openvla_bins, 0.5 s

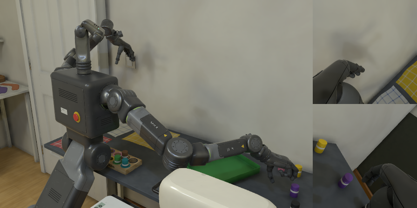R 510 303 1253, 25 91 33, 97 -22 -12, 59, tips 15 10 124, 24 84 125, 6 84 125, -10 40 66, -21 39 59. L -181 -251 1786, 0 94 35, -75 23 -62, 96, tips 15 12 123, 21 -106 124, 4 -106 125, -13 -107 122, -28 -104 102. Base. Camera 831, 0 -94 -35

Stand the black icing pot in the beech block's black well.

148 159 82 129 168 142 159 128 128 128 128 128 128 128 128 128 128 128 128 128 128 128 128 128 128 128 128 128 255 128 128 128 128 128 128 128 128 128 128 128 128 128 128 128 128 128 128
